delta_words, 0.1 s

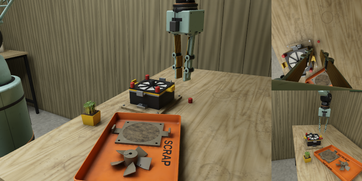R 175 271 893, -2 100 -1, 56 0 -83, 33. Base. Camera 408, -2 35 94, 100 5 0

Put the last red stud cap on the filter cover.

R right 31 down 37 away 15 tipright 1 B500500500
